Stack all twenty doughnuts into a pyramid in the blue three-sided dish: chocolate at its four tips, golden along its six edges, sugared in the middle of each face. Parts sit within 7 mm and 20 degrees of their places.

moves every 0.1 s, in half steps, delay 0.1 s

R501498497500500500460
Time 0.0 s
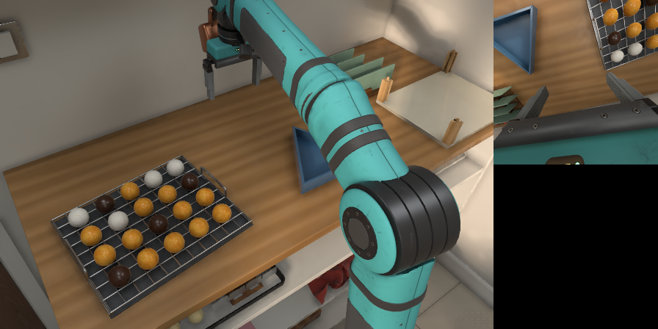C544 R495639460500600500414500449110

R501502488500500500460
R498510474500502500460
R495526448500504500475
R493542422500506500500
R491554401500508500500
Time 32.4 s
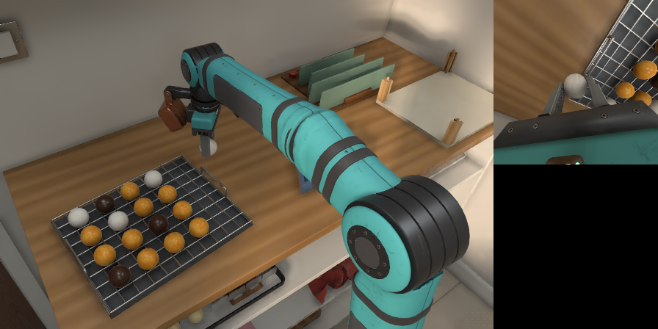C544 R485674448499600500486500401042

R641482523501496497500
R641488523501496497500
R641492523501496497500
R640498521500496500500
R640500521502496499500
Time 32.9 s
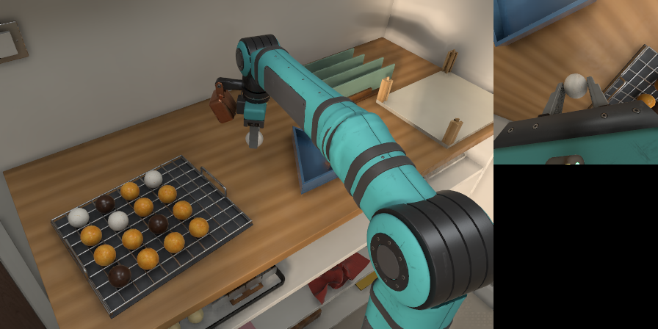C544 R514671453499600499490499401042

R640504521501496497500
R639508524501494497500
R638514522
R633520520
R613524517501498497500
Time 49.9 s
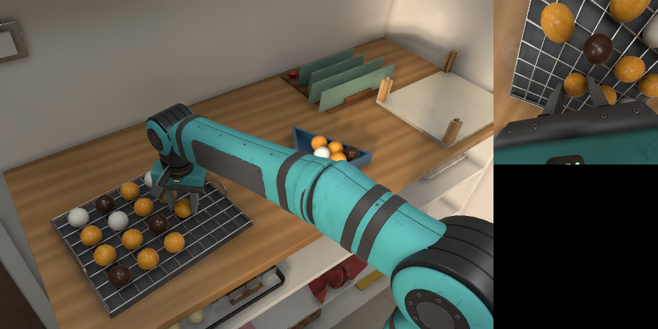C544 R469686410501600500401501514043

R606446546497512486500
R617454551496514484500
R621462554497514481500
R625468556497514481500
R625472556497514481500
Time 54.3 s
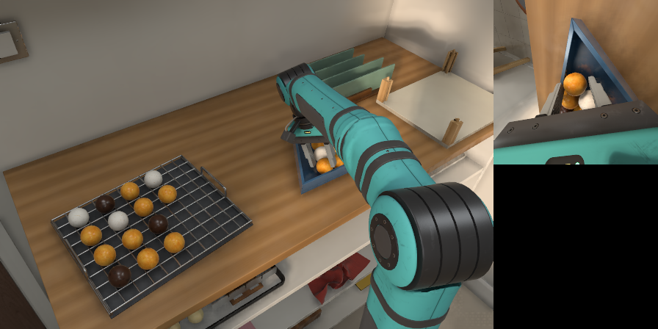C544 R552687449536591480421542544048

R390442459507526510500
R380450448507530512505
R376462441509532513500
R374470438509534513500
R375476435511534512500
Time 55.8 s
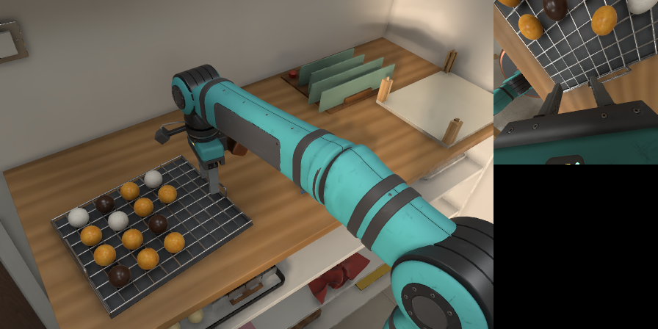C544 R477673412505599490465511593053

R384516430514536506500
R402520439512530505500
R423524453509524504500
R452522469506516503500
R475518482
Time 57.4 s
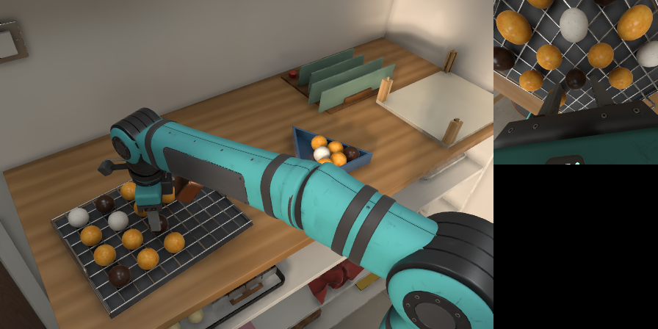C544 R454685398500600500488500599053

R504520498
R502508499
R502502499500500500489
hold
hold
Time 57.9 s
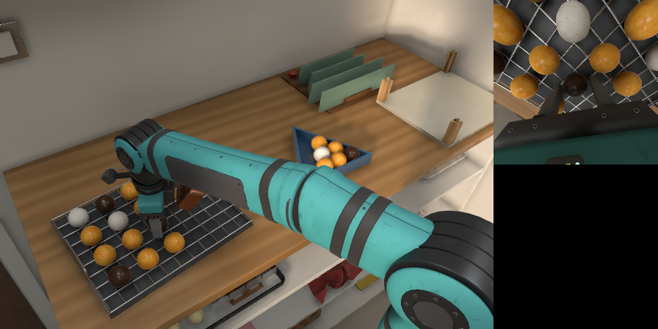C544 R454689398500600500488500599044

hold
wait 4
R503494501
R509478504
R521460514
R543446534504500500500
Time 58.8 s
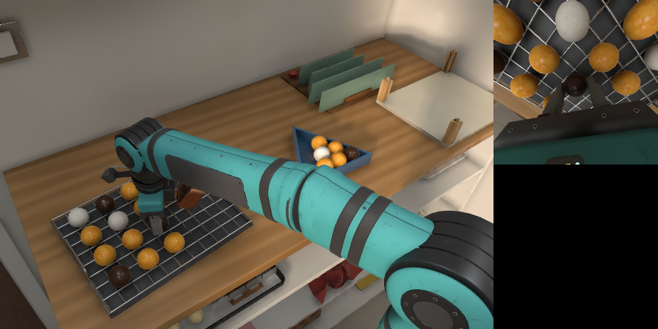C544 R455687399500600500488500599042

R566442556510500502500
R586448572512500501500
R598456582514500501500
R602464586514500501500
R603472588514500501500
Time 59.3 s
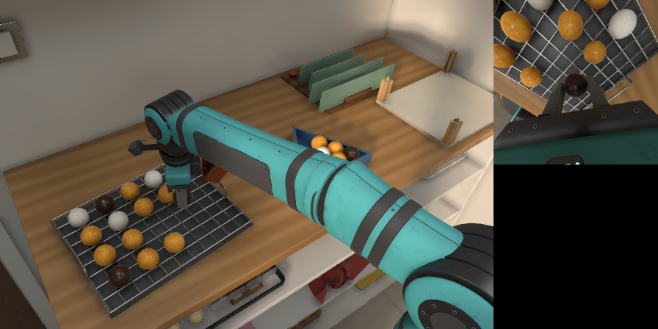C544 R471677413499600507488492599042

R603476588516500501500
R604480590516500501500
R604482590516500501500
R604486590516500501500
R604488590516500501500
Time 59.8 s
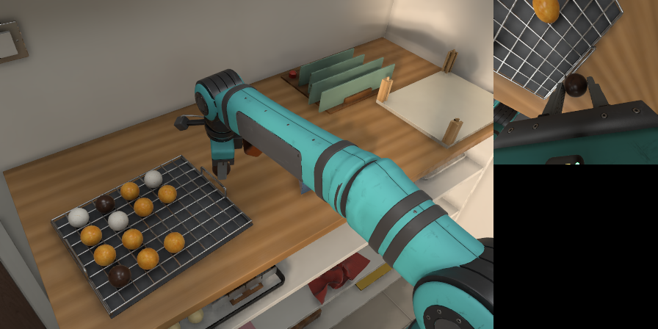C544 R493673432497598517488483598042

R604490590516500501500
R606492589516500501500
R606496589516502501500
R604498590516502501500
R604500590516500501500
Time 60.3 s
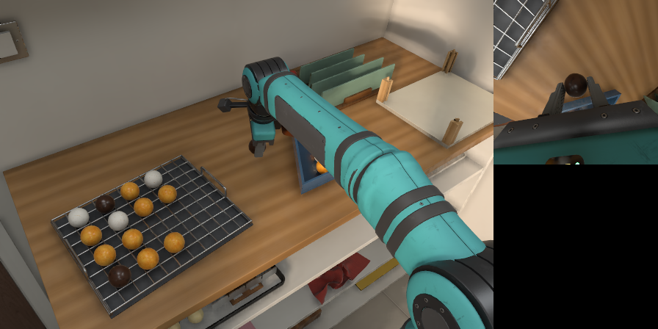C544 R514672451496596527489472595042

R604502590516500501500
R604504590516500501500
R603508588516502501500
R600514585515500499500
R585516570513500500500
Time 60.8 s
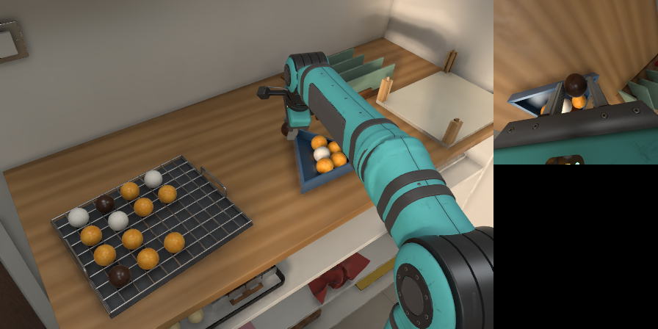C544 R535674469495593537489463592042

R566518556511500499500
R540518533
R521514518
hold
R503502501
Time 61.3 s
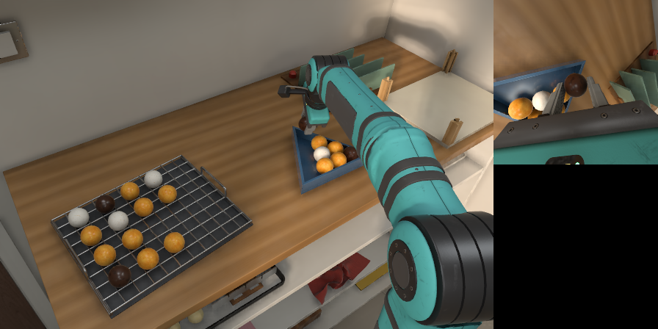C544 R545677477495591541489459590042

hold
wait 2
R499502498
R499518498503502501500
R498538496
R498552496
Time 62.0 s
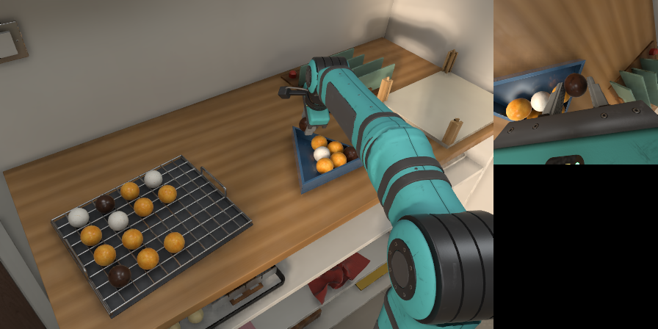C544 R545679477495591542489458590042

R498554496
R499544498
R499532498
R499516498
R500508496
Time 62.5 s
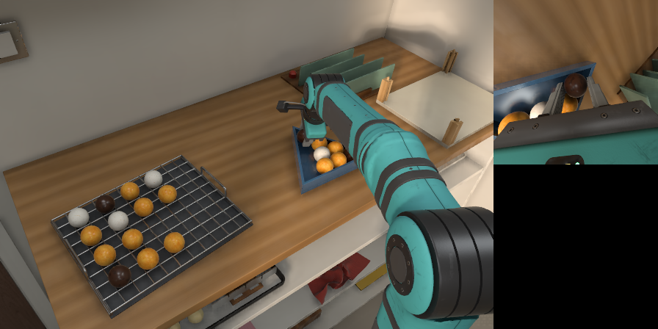C544 R544689477495591542490458590042

hold
R501498497500500500506
R499498498
hold
hold
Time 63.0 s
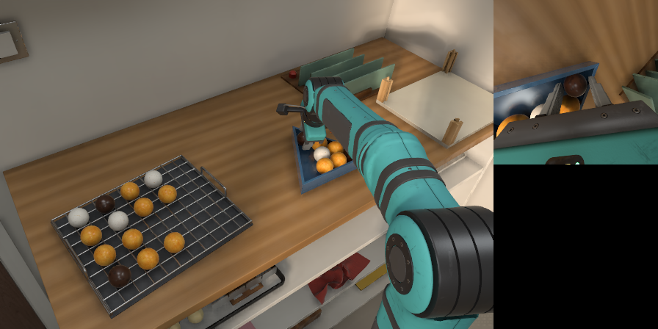C544 R544690477495591542490458590048

hold
hold
R500492496
R494476485
R484456470
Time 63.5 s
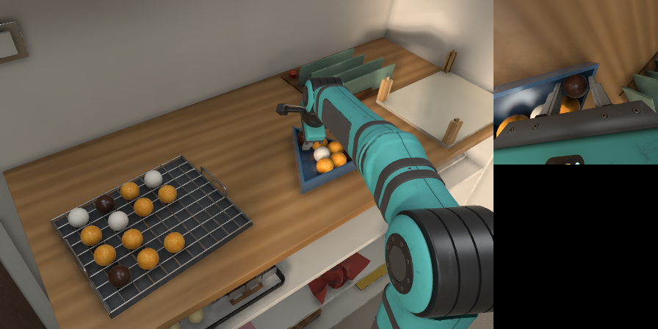C544 R544690477495591542490458590048

R459440449496500500500
R434434431490500498500
R409440422486502499500
R393450418485502497505
R384460419484504499500
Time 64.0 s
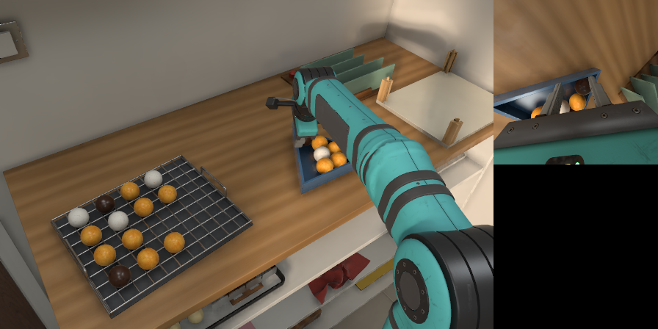C544 R533679465496593537490462592048

R380468419483504498500
R376478421481504499500
R375484422481502499500
R372488425480502501500
R371490423480502501500
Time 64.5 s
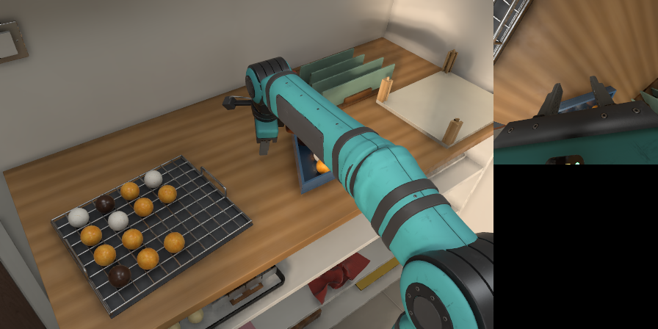C544 R508673449499596526492474596053

R372494425480504501500
R370498426479504500500
R370502426479504500500
R371508428479502500500
R371512428480502501500
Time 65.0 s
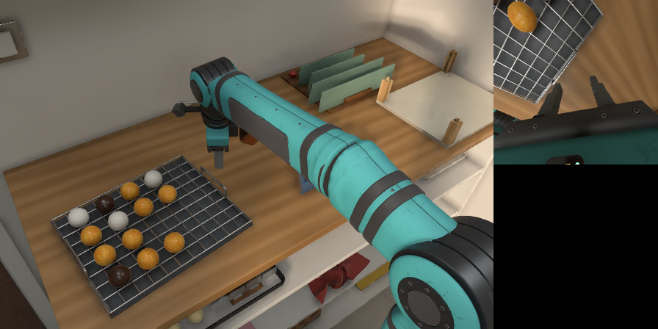C544 R481672434500599513495487599053

R376518432482502500500
R391522440485502501500
R414526453487502500500
R446524470
R469520485
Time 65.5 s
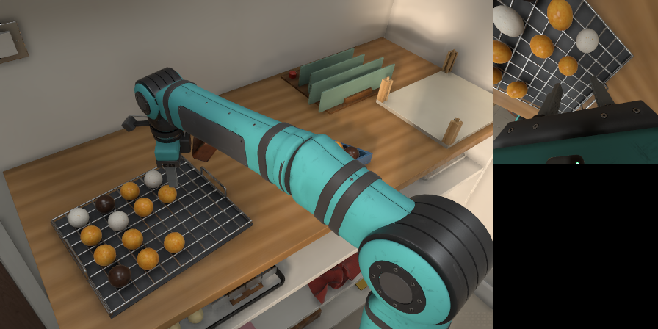C544 R459677422501600503497497600053

R490510494496500502500
R496504497
hold
hold
R502498499
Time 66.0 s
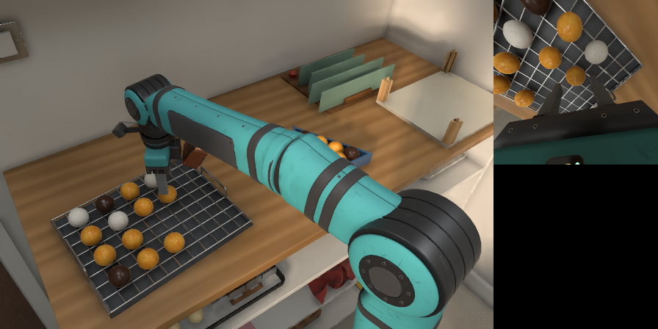C544 R456679421500600500497500600053

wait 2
R502502499
R504518498
R504534500500502500500
R504546500
R504544498
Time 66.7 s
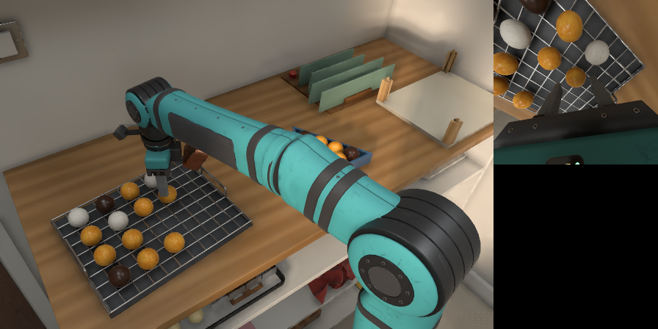C544 R456683421500600500497500600053

R502532499
R502518499
R502506499
R502500499500500500489
hold
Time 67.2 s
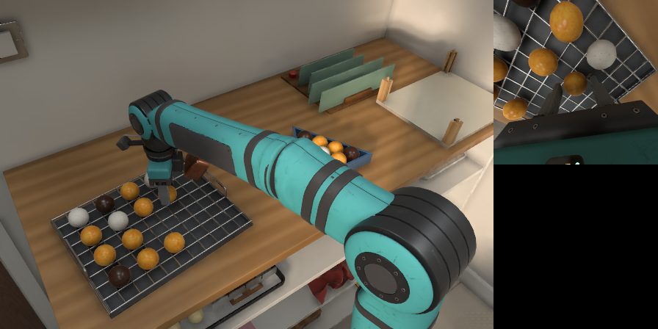C544 R456688421500600500498500600052

R502498499
hold
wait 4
R504494500
R512480505501500502500
R526462511504498503500
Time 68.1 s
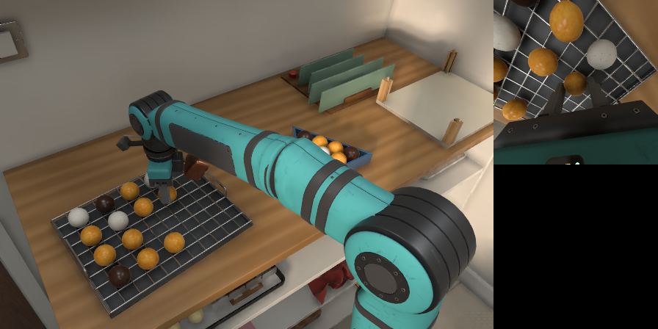C544 R456688421500600500498500600042

R554448526508498502500
R584442539514500501500
R606446550518500500500
R618454555521500500500
R621462558521500500500
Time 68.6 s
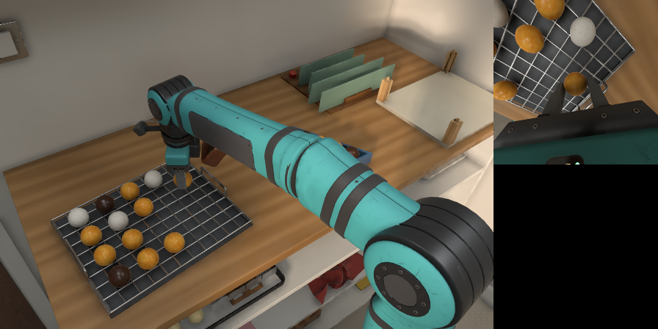C544 R470678428499600508497492600042

R623468562522500499500
R625472561522500499500
R626476562522500499500
R628478561522502499500
R628482561522502499500
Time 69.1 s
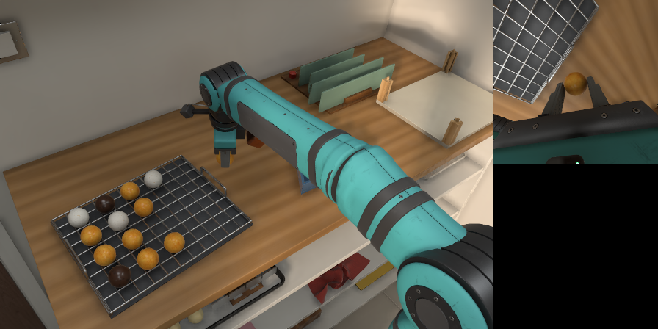C544 R496672441498597522497477597042

R627488560522502499500
R625490561522500499500
R626494562522500499500
R626498562524500499500
R627506560524500499500
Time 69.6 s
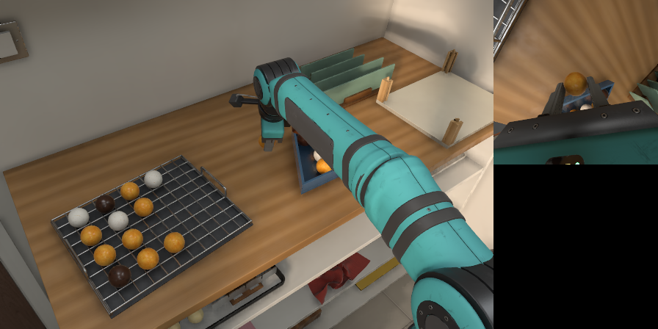C544 R522670454497593537497463593042

R620512556521500498500
R602522548518502500500
R577528538513502500500
R548528522
R523520510505500497500
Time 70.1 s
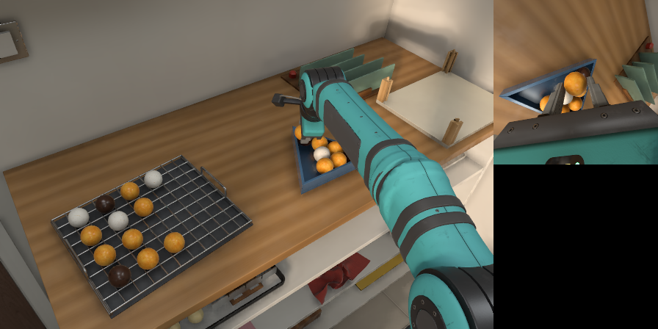C544 R543674465497588548498452588042

R509512500504500498500
R502504499
hold
hold
hold
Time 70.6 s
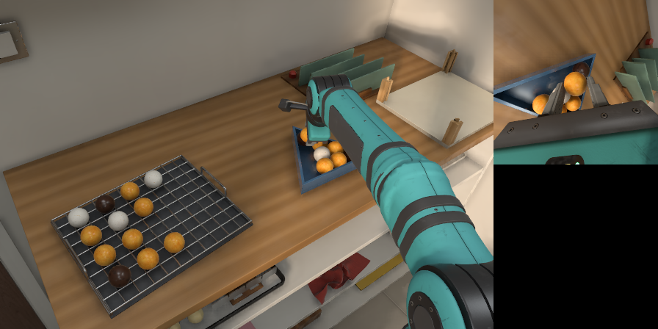C544 R545677466498587550497450587042

R499502498
R499518498
R498536496499502498500
R498550496
R500554496
R501544497
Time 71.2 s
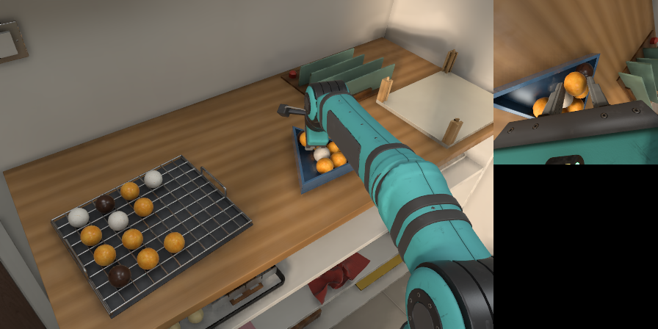C544 R545683466499587549498451587042

R501534497
R499518498
R499508498
hold
R501500497500500500506
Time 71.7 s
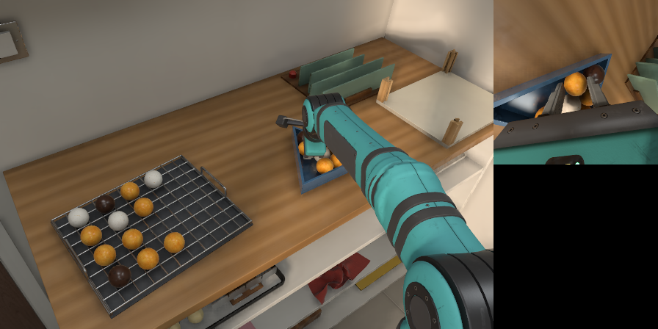C544 R545689466499587550498450587042

hold
hold
hold
hold
hold
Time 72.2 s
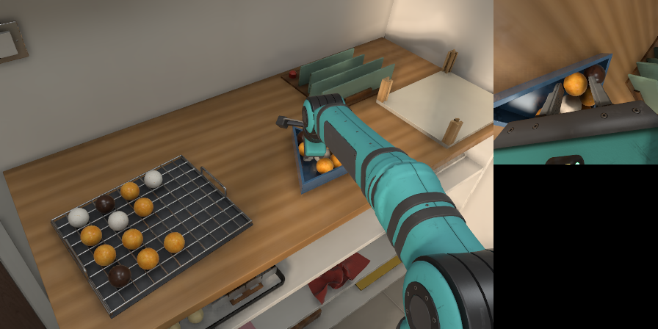C544 R545689466499587549498451587048

R499494494
R496478484
R488458465
R472438443498500501500
R453430421494500501500
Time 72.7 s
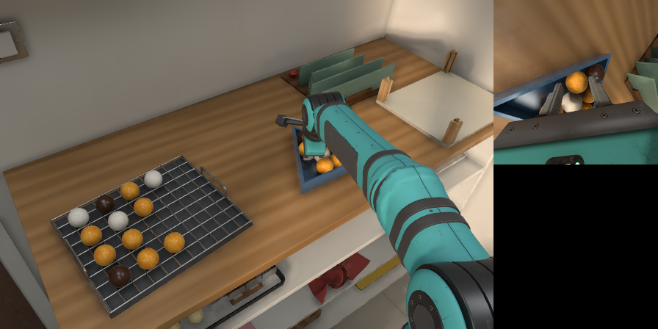C544 R543684461499587549498451587048

R434434406487498500500
R419442398484498499504
R409454397482500500500
R403462398482500500500
R401470399480500501500
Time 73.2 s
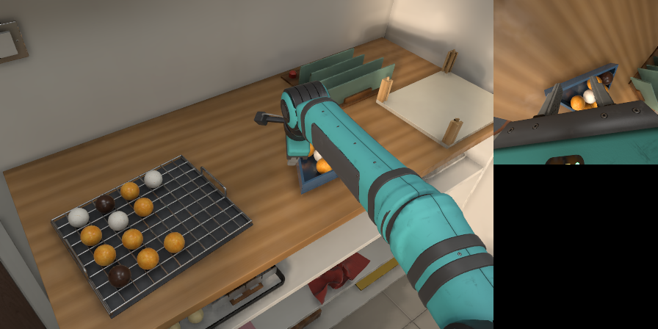C544 R527673441499591541498459591052

R399476399479500500500
R397482399478500501500
R395486400478498501500
R393490401479498502500
R391494401478498501500
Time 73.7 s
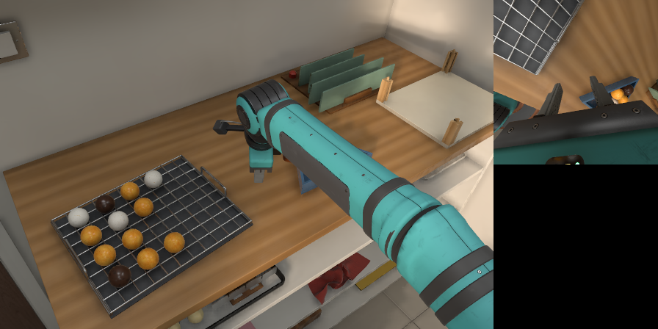C544 R506669421500596527497473596052

R391498401478500501500
R389502402478500501500
R390508404478500501500
R389514405478500501500
R391522406478498501500
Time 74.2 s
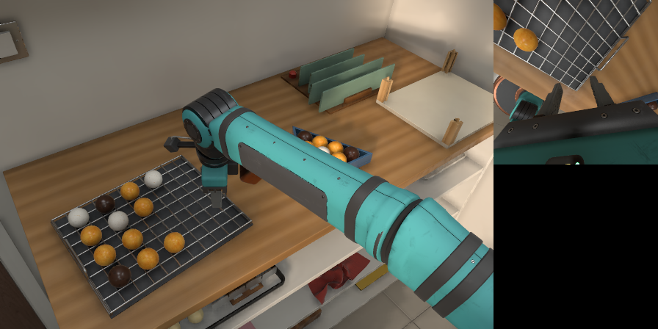C544 R483670401500599513498487599052

R396528410479498502500
R412534424481500503500
R431538442485500501500
R458534463
R478526480
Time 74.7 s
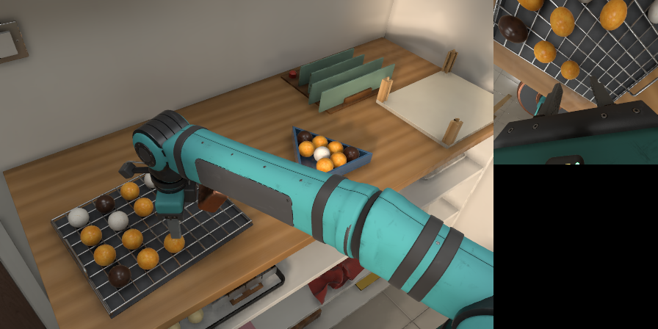C544 R466677386500600502497498600052

R494514492
hold
hold
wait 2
R502502499
R503518501498500501500
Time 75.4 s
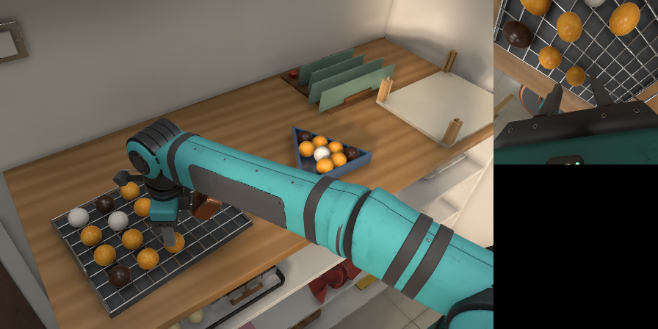C544 R464679386500600501497499600052

R503534501
R503544501
R502542499
R502532499
R502520499
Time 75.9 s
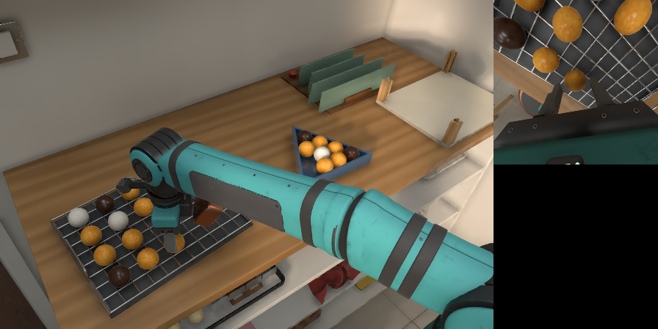C544 R465686386500600500497500600052

hold
R502502499500500500489
hold
hold
hold
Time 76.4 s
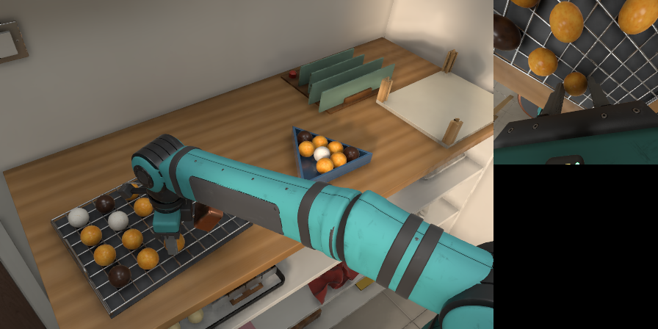C544 R465688386500600500497500600044

hold
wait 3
R504494500
R513478507
R526462520504500500500
R552448543510500502500
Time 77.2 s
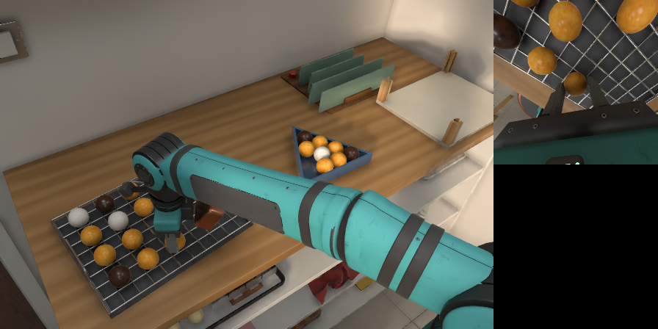C544 R466686387500600500497500600042

R576444562514500501500
R596446578519500501500
R605454587521500500500
R611462590522500499500
R612468592522500499500
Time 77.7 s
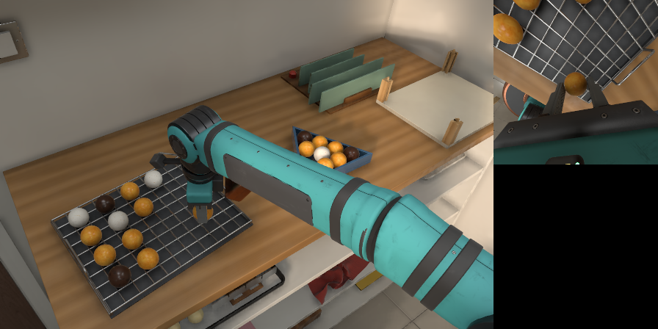C544 R484676403499599512497488599042

R612474592522500499500
R613476594522500499500
R613480594522502499500
R613482594524502499500
R615486593524502499500
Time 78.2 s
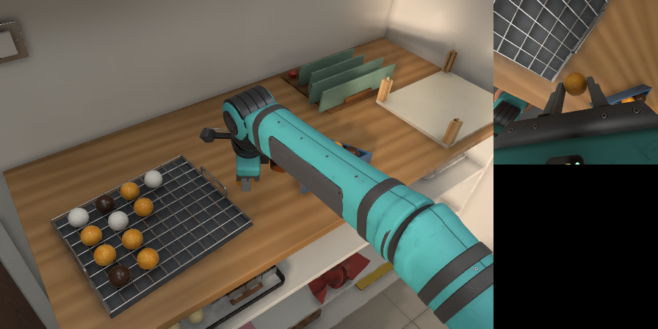C544 R507672422498596526497474596042

R615488593524500499500
R615492593522500499500
R613498594522500499500
R613504594522502499500
R609512591521502498500
